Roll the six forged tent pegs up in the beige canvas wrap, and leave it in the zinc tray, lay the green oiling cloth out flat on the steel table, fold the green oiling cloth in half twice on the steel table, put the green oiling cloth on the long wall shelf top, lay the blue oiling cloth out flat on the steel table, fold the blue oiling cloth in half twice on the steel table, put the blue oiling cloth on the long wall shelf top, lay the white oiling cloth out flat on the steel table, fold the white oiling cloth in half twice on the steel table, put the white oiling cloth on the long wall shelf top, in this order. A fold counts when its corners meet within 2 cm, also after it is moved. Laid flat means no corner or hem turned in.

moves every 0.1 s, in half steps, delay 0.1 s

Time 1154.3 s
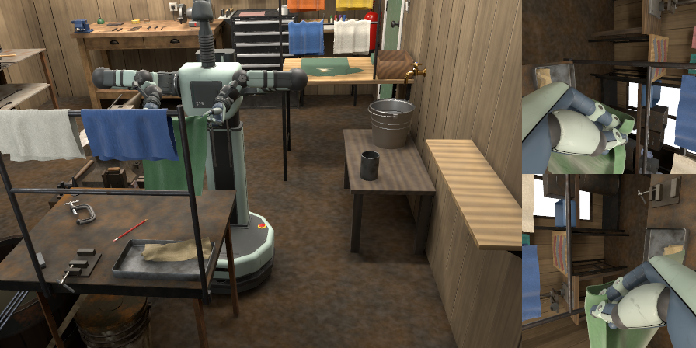C528 R397637614544472415457577453000t513536605i517542606m507543607r489538603e332626700 L446638610438471427473421555000t512465605i518458606m502462605r489462602e528629681

hold
hold
hold
hold
hold
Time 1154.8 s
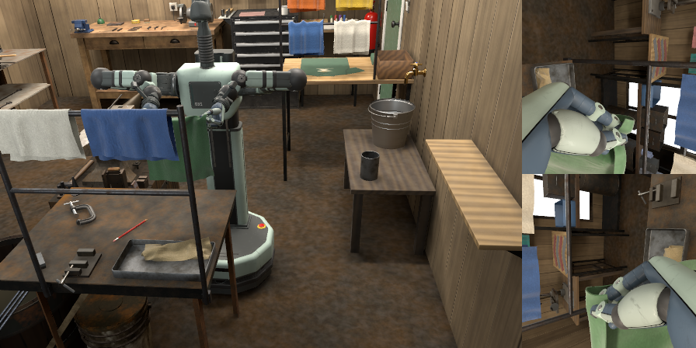C528 R397637614544472415458577453000t513536605i517542606m507543607r489538603e332626700 L445637610438471427473421555000t512465605i518458606m502462605r489462602e528629681

hold
R499498503 L499498503
hold
hold
hold
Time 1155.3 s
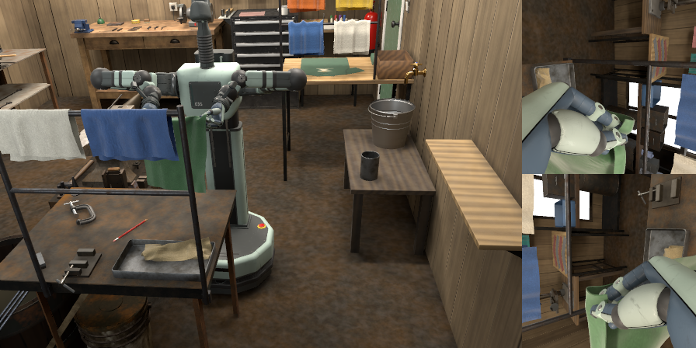C528 R397637614544472415458577453000t513536605i517542606m507543607r489538603e332626700 L445637609438471427473421555000t512465605i518458606m502462605r489462602e528629681

hold
hold
hold
hold
hold
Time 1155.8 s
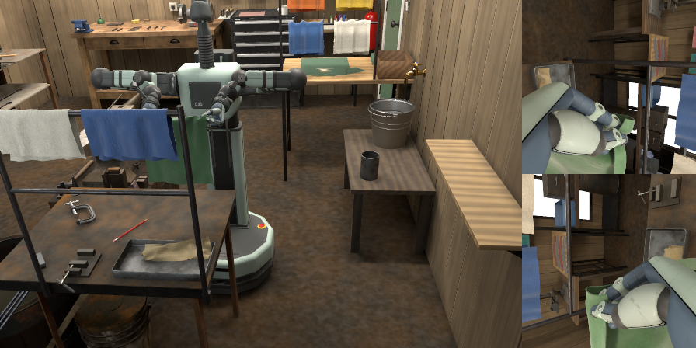C528 R397637614544472415458577453000t513536605i517542606m507543607r489538603e332626700 L445637609438471427473421555000t512465605i518458606m502462605r489462602e528629681

hold
hold
hold
hold
hold
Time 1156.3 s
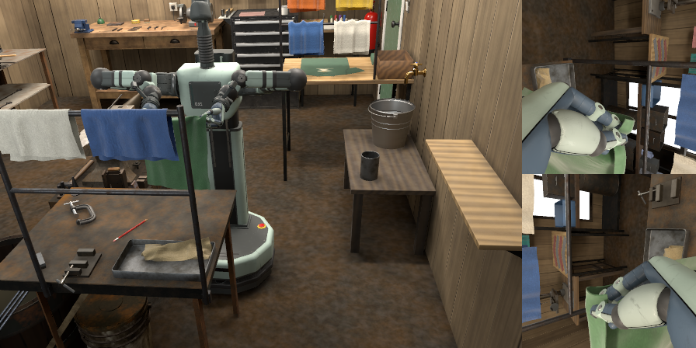C528 R397637614544472415458577453000t513536605i517542606m507543607r489538603e332626700 L445637609438471427473421555000t512465605i518458606m502462605r489462602e528629681

hold
hold
hold
hold
hold
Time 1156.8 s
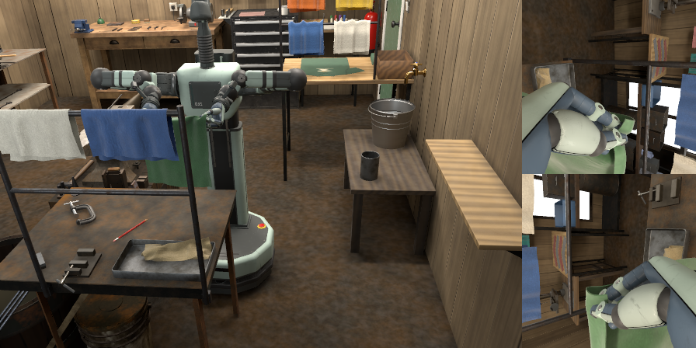C528 R397637614544472415458577453000t513536605i517542606m507543607r489538603e332626700 L445637609438471427473421555000t512465605i518458606m502462605r489462602e528629681

hold
hold
hold
hold
hold
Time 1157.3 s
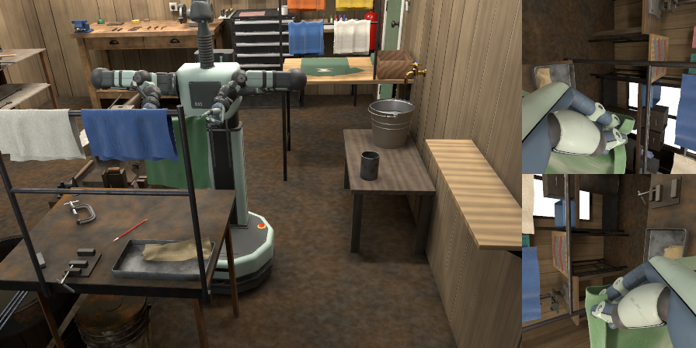C528 R397637614544472415458577453000t513536605i517542606m507543607r489538603e332626700 L445637609438471427473421555000t512465605i518458606m502462605r489462602e528629681

hold
hold
hold
hold
hold
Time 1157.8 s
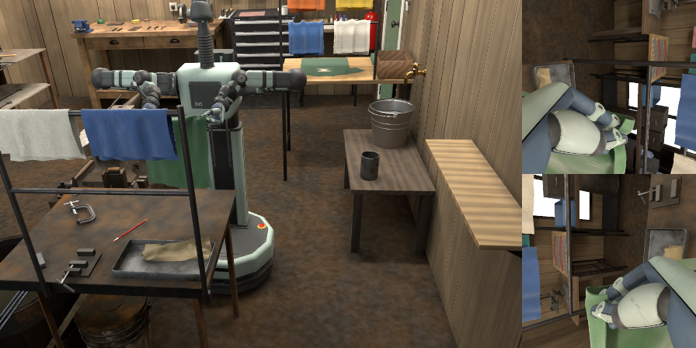C528 R397637614544472415458577453000t513536605i517542606m507543607r489538603e332626700 L445637609438471427473421555000t512465605i518458606m502462605r489462602e528629681

hold
hold
hold
hold
hold
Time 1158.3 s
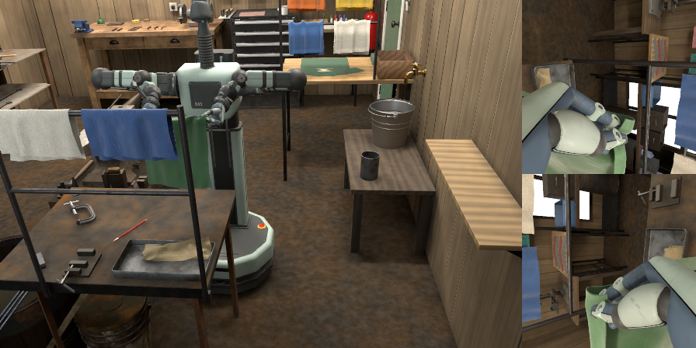C528 R397637614544472415458577453000t513536605i517542606m507543607r489538603e332626700 L445637609438471427473421555000t512465605i518458606m502462605r489462602e528629681

hold
hold
hold
hold
R501504502 L500504500
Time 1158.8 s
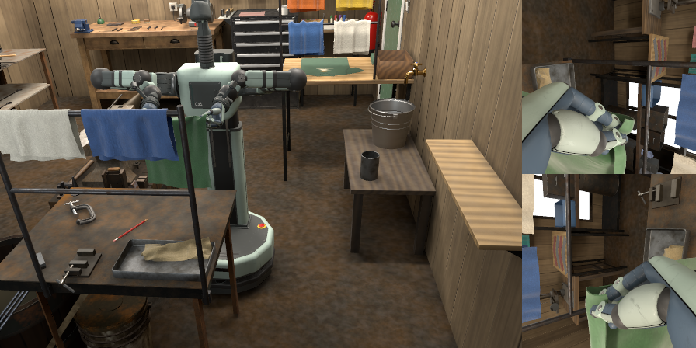C528 R397637614544472415458577453000t513536605i517542606m507543607r489538603e332626700 L445637609438471427473421555000t512465605i518458606m502462605r489462602e528629681

R501512497503500501500 L501512497502500499500
R502524495504500500500 L502522495505498497500
R502532492509500500500 L502532492508498498500
R501542490511500499500 L502542492510498497500
R501546490511502499500 L504548491510498497500
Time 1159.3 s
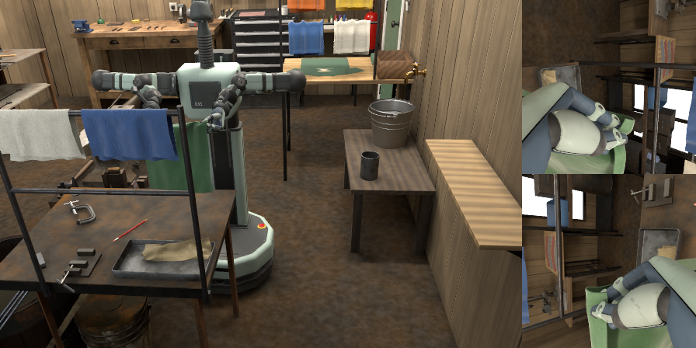C528 R397643612544476413458580457000t512536605i517542606m508544607r489538603e333627699 L445643607438475426471419551000t512465605i518458606m502462605r489462602e527630680

R502552492512502500500 L502550492511498496500
R502552495512500500500 L502552495511498496500
R501552497512500500500 L501552497511498496500
R502550499511500499500 L502550499511498496500
R503550501511502499500 L503550501511498496500
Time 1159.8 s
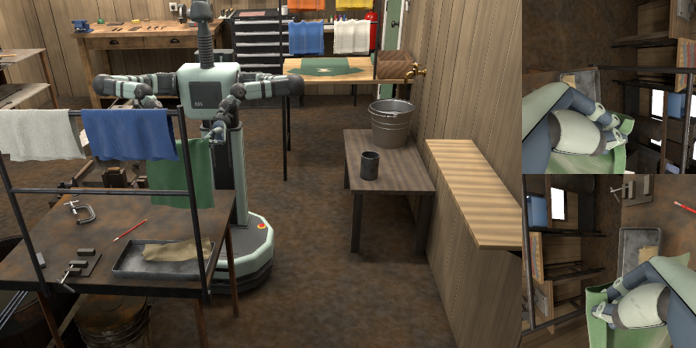C528 R397659609543486411458584467000t512536605i517543606m508544607r489538603e335632696 L446659605439486422467415541000t512465605i518458606m502462605r489462602e526634678

R501550502513502499500 L501550502510498497500
R500552504513502499500 L500552504510500497500
R499552507511500499500 L500554509511500499500e495524491
R500552512511502499500 L500550512512498500500e496528493
R500550516512502498500 L501550513512498500500e496524493
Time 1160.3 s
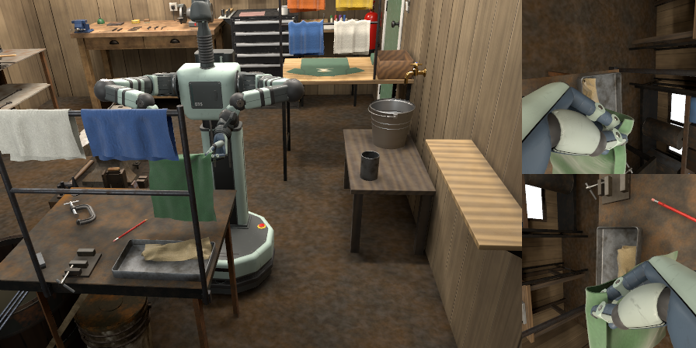C528 R397672610542495409458588475000t512536605i517542606m508544607r489538603e336636694 L446673605439495421465412533000t512465605i518458606m502463605r489462602e525638676

R503548517512502498500e503524494 L502548515513498499500
R502544520512502498500 L502544520513498499500
R503540526515502498500 L501540527515498498500
R504538532516502500500 L503538533515496498500
R503538537516504500500 L503536537517496497500
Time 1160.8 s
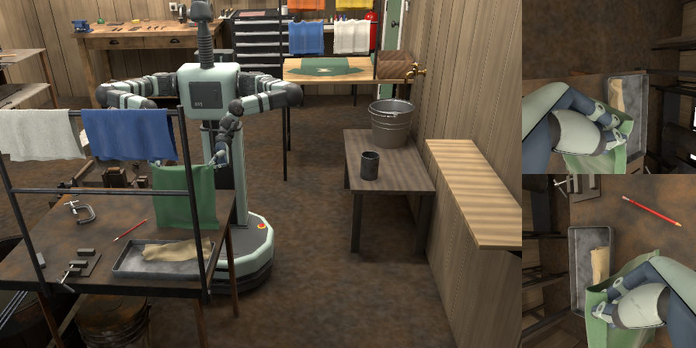C528 R398685615540505409460591487000t512536605i517542606m508544607r489538603e336640692 L447685610441505420464409521000t512465605i518458606m502463605r489462602e524642675

R503536542518504499500 L505534541517498497500
R505534545517502497500 L504534544517498497500
R505534545515502498500 L503536546517498497500
R505534545516504500500 L503534546515498498500
R504534544518504499500 L504534544515496498500
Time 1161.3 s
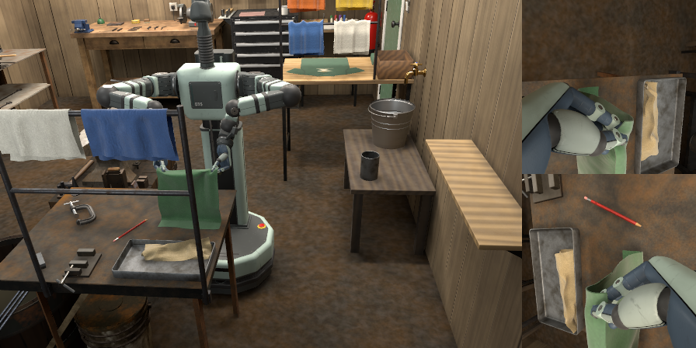C528 R399697627538520410461592504000t512536605i517542605m508544607r489538603e339641691 L448697622443520420461408505000t512465605i518458606m503463605r489462602e522643674

R505536541518504499500 L505536541517496497500
R504536539518504499500 L502536540519496496500
R505536541518504499500 L502536540519496496500
R505534541518504499500 L504534539519496496500
R504534539519504501500e514496492 L504534539519496496500
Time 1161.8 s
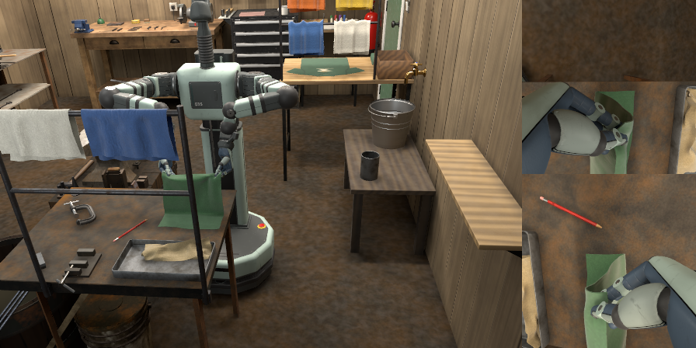C528 R401707637535534413462591520000t512536605i517542605m508544607r489538603e341643689 L449707633447535423459410488000t512465605i518458606m503463604r489462602e519644672

R504536539519504501500e514496492 L502534540517496497500e484496493
R504536539519504501500 L504536539516496496500
R504536539519504501500 L503536537518496495500
R504536539518504499500e512504493 L501536538519496496500e484502493
R504536539518504499500e512498493 L503536537519496496500e483494494
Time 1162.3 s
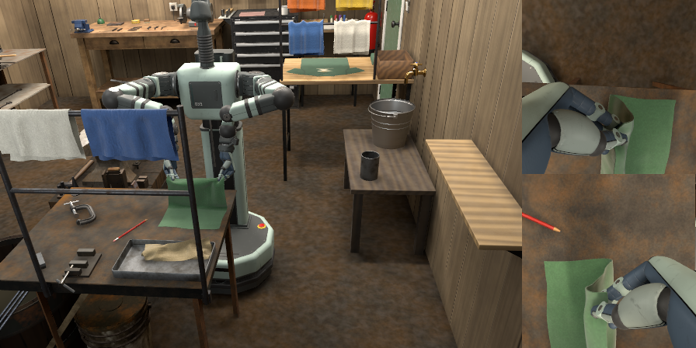C528 R402717646532547418463586535000t512536605i517542605m508544607r489538603e344643687 L450717642451547427456414474000t512465605i518458606m503463604r489462602e515644671

R504534539519504501500e512502493 L504536539519496496500e485502494
R505536536521504500500 L503536537519496496500e491512496
R504540535521504500500 L503538537519496496500
R504540535519502501500 L504540535519496496500
R503544537519502501500 L504544535518498495500
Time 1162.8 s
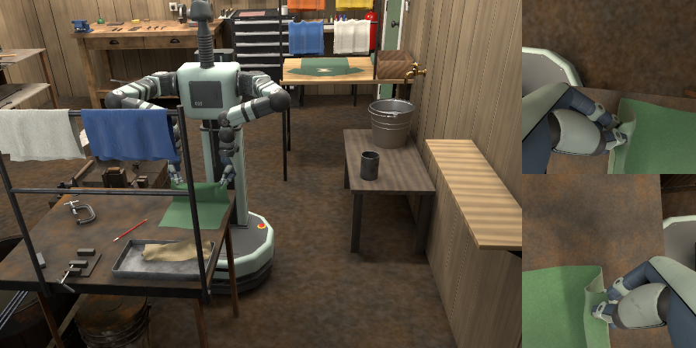C528 R403728656530561426465579551000t512536605i517542605m508544607r489538603e348645685 L451727652455561434455421458000t512465605i518458606m503463604r489462602e511645669

R503544533519504501500 L503544533518498495500
R503544533519504501500 L504544535518498495500
R504540535517502502500 L504542535518496495500
R505534536518502504500 L504536535518496495500
R503528537517502502500 L505528536518498495500
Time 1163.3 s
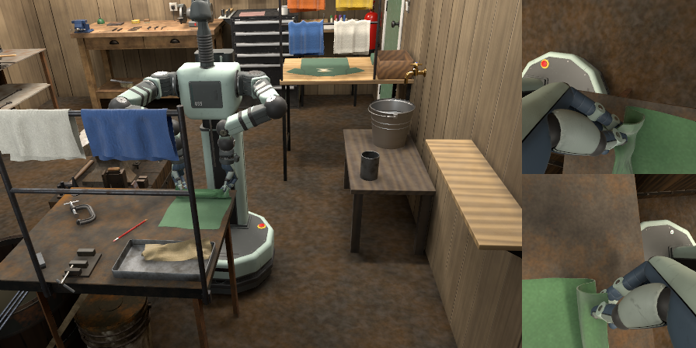C528 R404740665527573437465568564000t512536605i517542605m508544607r489538603e351652683 L452740661460573444452432445000t512465605i518458606m503463604r489462602e508652668

R502520536512500500500 L504518535512500498500
R503512533507500501500 L504512535506500499500
R503506526 L501506527
R501502518 L503502517502500499500
hold
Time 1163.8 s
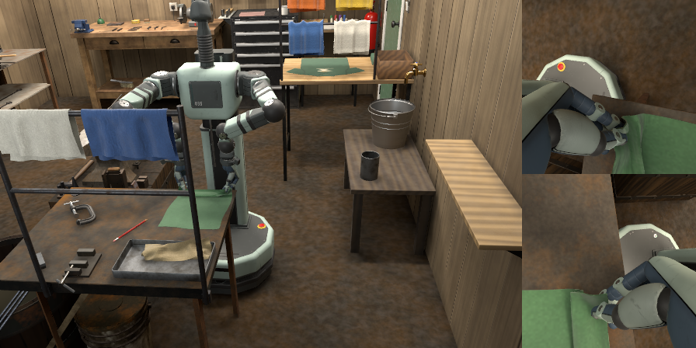C528 R405744674526578443465563570000t512536605i517542605m508544607r489538603e353656683 L453744669462578450451437439000t512465605i518458606m503463604r489462602e506655667

hold
hold
R499494498 L499494498498500501500
R498488492497500499500 L498488492496500500500
R495480482493500499500 L496478484492500502500
R492472474488498500500e487486505 L492470474490500503500e504486500
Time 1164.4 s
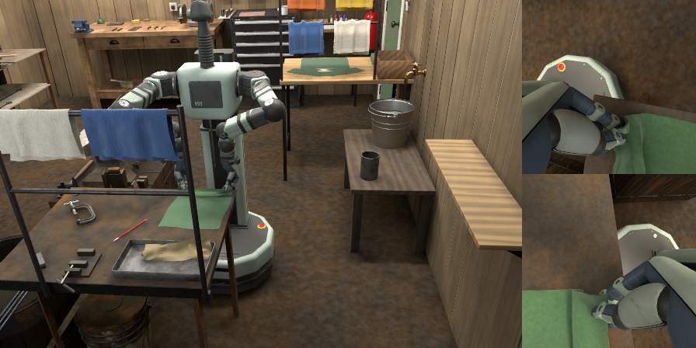C528 R404743673527577442465563569000t512536605i517542605m508544607r489538603e352655683 L453743668462577450451437440000t512465605i518458606m503463604r489462602e506655667

R491464468486498499500 L491464468486502503500e509484500
R490458462486498499500 L491458464484502504500
R491454459485498497500 L490454462484502504500
R490454462483498498500 L492454461484502504500
R492456461483498498500 L492454461484502504500
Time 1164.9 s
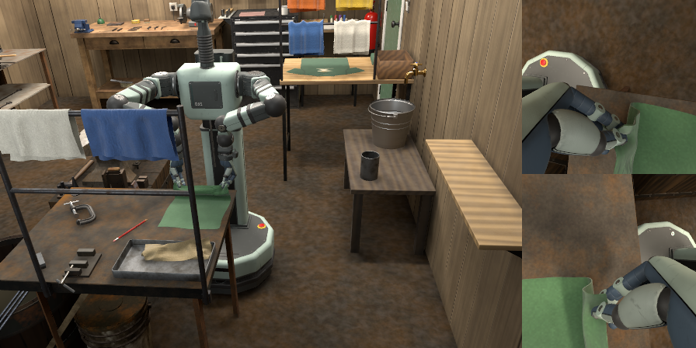C528 R402732662529568433465573559000t512536605i517542605m508544607r489538603e347647685 L450732658458568440453427450000t512465605i518458606m503463604r489462602e508647668

R493456460483498498500 L492454461482502505500
R493454460483498498500 L493454460482502505500
R494454462481498499500 L494454462482502505500
R496454461481498499500 L497454463481504504500
R496454461480496502500 L497454463481504504500
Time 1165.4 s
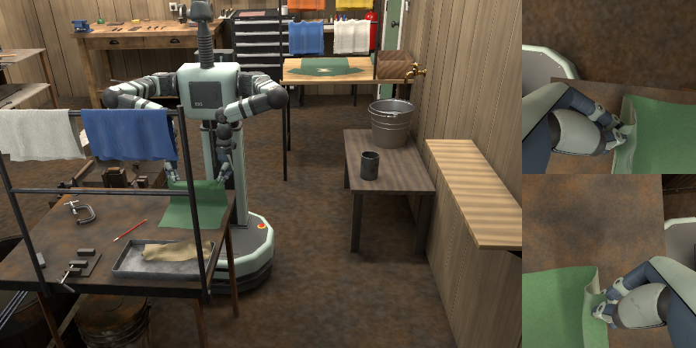C528 R400720651531557423465582546000t512536605i517542605m508544607r489538603e344640687 L448719647454556431456418463000t512465605i518458606m503463605r489462602e510640669

R494454462480496502500e491488508 L497454463481504504500e513488507
R495454464479496500500 L497454463480504505500
R495454464479496500500 L497454463480502505500
R496454461479496500500 L495452464481502504500
R496454461481498499500 L495452464481504504500
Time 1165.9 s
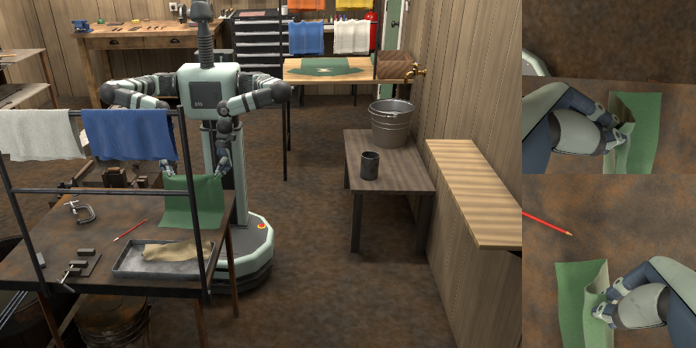C528 R399708641533544416463587531000t512536605i517542605m508544607r489538603e342637689 L447708637450543425458412478000t512465605i518458606m502463605r489462602e513637671

R495454464481498499500 L497454463481504504500
R495454464479496500500 L497454463480504505500
R496454461479496500500 L494452462480504505500
R496452461479496500500 L497452463480504502500
R494452462479496500500 L497454463480504502500
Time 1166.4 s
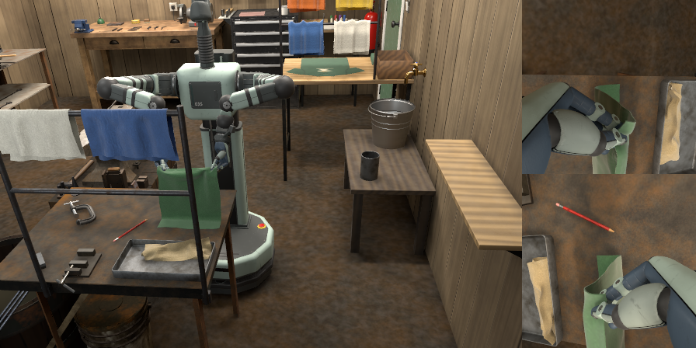C528 R398694629536527411462592513000t512536605i517542605m508544607r489538603e339632692 L446694625446526420461408497000t512464605i518458606m502462605r489462602e516632673

R494452462479496500500 L496452461481504504500e512502505
R496452461482496501500 L496450461481504504500
R495448459483496503500 L498448460482504501500
R497446458481496504500e496498505 L497446458481504499500
R497444458480496502500 L495444459482504501500t505472485
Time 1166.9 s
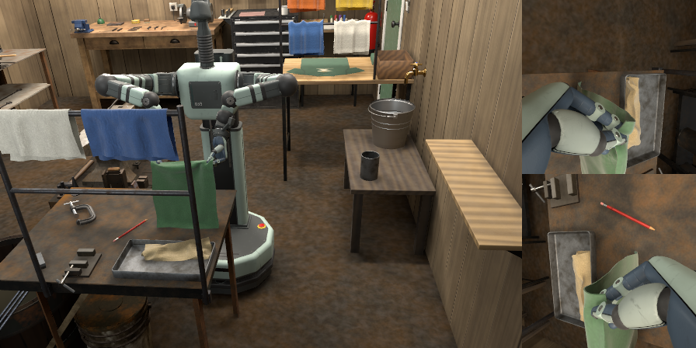C528 R396681617539512409460592496000t512536605i517542605m508544607r489538603e338630694 L445680613442511419463408514000t512464605i518458606m502462605r489462602e519631675

R494446457483496503500 L495444459482504501500
R494448457481496504500 L495448459482504501500
R497456463481496504500 L497456463482504501500
R495468466483496503500 L496468465484502500500
R496476468485496502500 L498476469484502500500
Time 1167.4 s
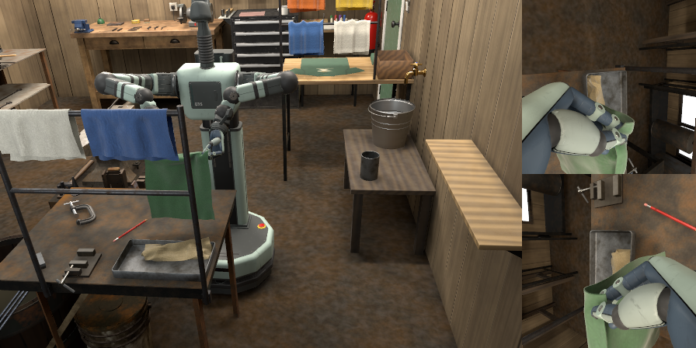C528 R395667606542499409458588479000t512536605i517542605m508544607r489538603e337629695 L444667602440498420464412530000t511464604i518458606m502462605r489462602e519630675

R495484471489498501500 L496486472
R497488474 L497490474496502500500
R499492478497500499500 L498490476497500502500
R499494478497500499500 L499492478
R497494479497500499500 L498492480497500499500
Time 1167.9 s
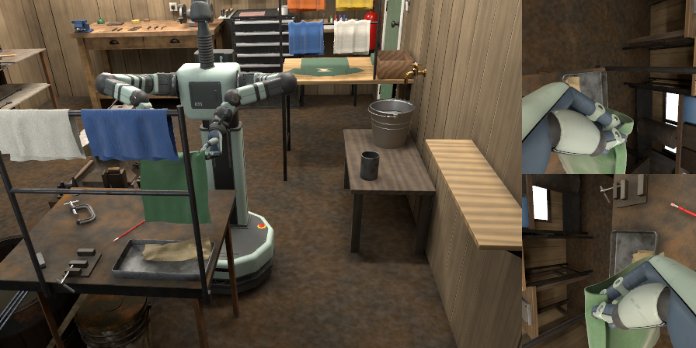C528 R394664598543493410458587473000t512536605i517542605m508544607r489538603e339630693 L443663594439492421465414536000t511464604i518458606m502462605r489462602e517630674

R498494480497500499500 L496494481497500499500
R498494485497500499500 L498496485498500501500
R499496489 L499496489498500501500
R499498494498500501500 L499498494
L501498497
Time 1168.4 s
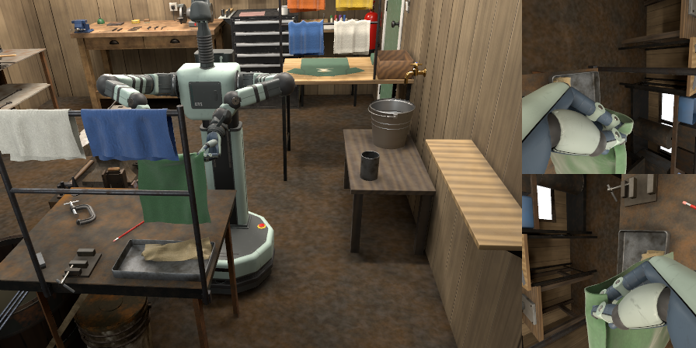C528 R393663593543492410458586472000t512536605i517542605m508544607r489538603e340630692 L442662589439491421465414537000t511464604i518458606m502462605r489462602e516631673

R500498500
hold
L499498503
hold
hold
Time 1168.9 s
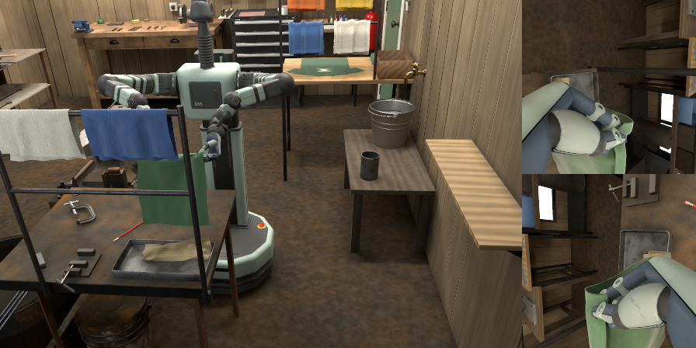C528 R394663593543491410458586472000t512536605i517542605m508544607r489538603e341630692 L442662589439491421465414537000t511464604i518458606m502462605r489462602e516631673

hold
hold
hold
hold
hold
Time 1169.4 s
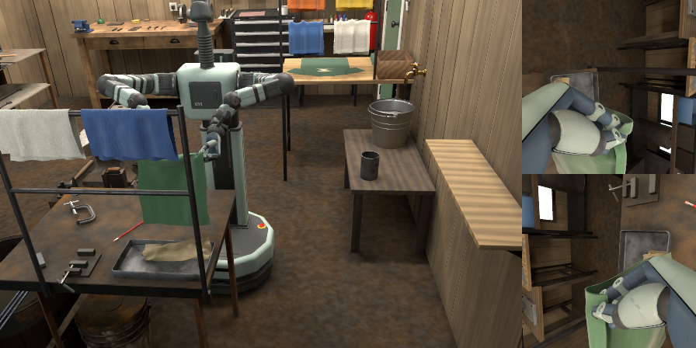C528 R393663593543491410458586472000t512536605i517542605m508544607r489538603e341630692 L442662589439491421465414537000t512464604i518458606m502462605r489462602e516631673

R500504504 L499504503
R500512504502500499500 L500512504503500501500
R500524504503500498500 L500524504504500500500
R501534506506500499500 L501534506506500499500
R500542509508502498500 L500542509507498501500
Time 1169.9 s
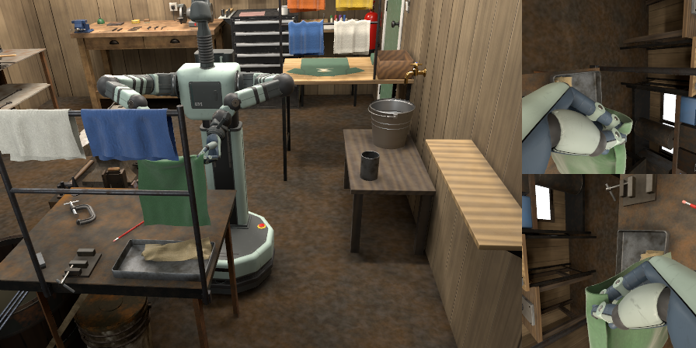C528 R393667593542493410458587474000t512536605i517542605m508544607r489538603e341632691 L442666589439492421465413535000t512464604i518458606m502462605r489462602e515632673

R502546512508502498500 L502546512509498500500
R503548517509502500500 L502548515511498499500
R501546518511502499500 L501546518512498500500
R501542522513502499500 L500542521512498500500
R503540526515502498500 L503540526513498499500
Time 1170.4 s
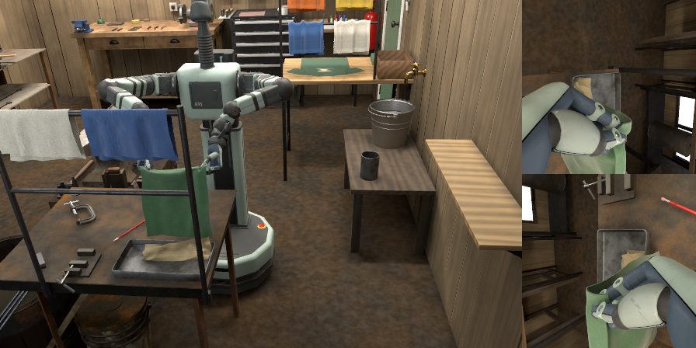C528 R394679596541499409459589481000t512536605i517542605m508544607r489538603e341635690 L442678592440499420464411528000t512464604i518458606m502462605r489462602e515636672

R504536532515502498500 L504536532515498498500
R505534536515502498500 L503534537517498497500e498512497
R503532542515502498500e497510499 L503532542515498498500
R505532545515502498500e497512499 L504534544515498498500
R504534548516502500500e499510498 L505532545515496498500
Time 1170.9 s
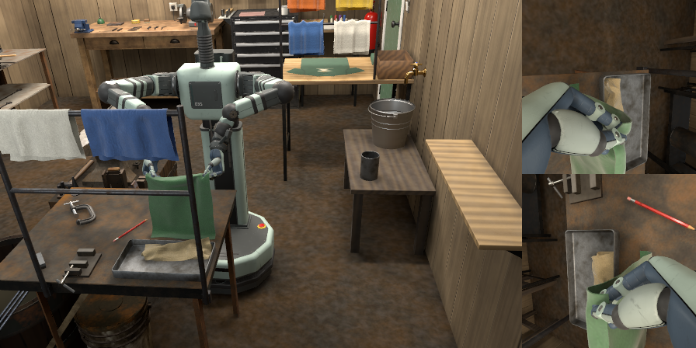C528 R395690605539513409461592496000t512536605i517542605m508544607r489538603e340638690 L443690601442512419462408513000t512464604i518458606m502462605r489462602e516639671

R505530545516502500500 L505532545515496498500
R504530544515504498500 L502532545515498498500
R504534544515504498500 L504534544517498497500
R506534543516502500500 L503532542516498496500
R505534541516502500500 L504532539514496497500
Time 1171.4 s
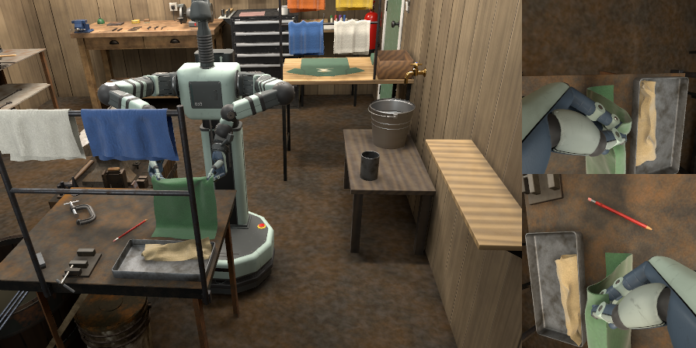C528 R396700617537525411462592510000t512536605i517542605m508544607r489538603e340639690 L445699613444525421460408499000t512464604i518457606m502462605r489462602e515639671

R504534539516504500500 L504534539515496498500
R505534541516504500500 L502534540517496497500
R505532541516504500500 L502534540516496496500
R505532541516504500500 L502534540516496496500
R505534541516504500500 L505534541517496497500
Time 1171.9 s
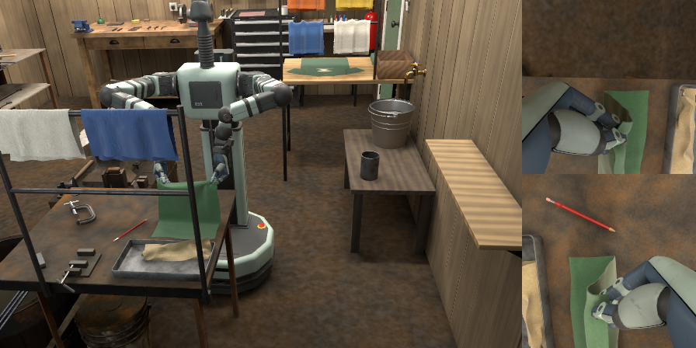C528 R397710627534538414462589525000t511536605i517542605m508544607r489538603e342641688 L446709623448538423458411484000t512464604i518457606m502463605r489462602e512641670

R505534541516504500500 L505532541515498498500
R504532539516504500500 L502532540515498498500
R505532541516502500500 L502532540517496497500
R505532541516502500500 L505532541516496496500e494520497
R503532542516504500500 L505532541516496496500
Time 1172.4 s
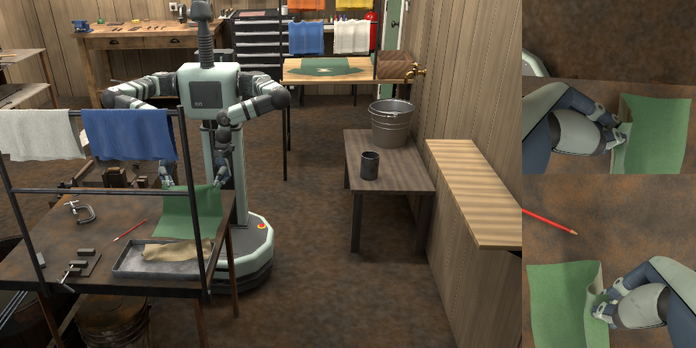C528 R399719638532550420463585539000t511536605i517542605m508544607r489538603e344644687 L447719633452550428456415470000t512464604i518457606m502463605r489462602e511644669

R505530541516504500500 L505532541514496497500
R505530541516504500500e503524498 L503532542515496498500
R504532544516504500500e506524494 L503532542516498496500
R503532542516502500500 L503532542516498496500
R505532541514502501500 L503532542514498497500
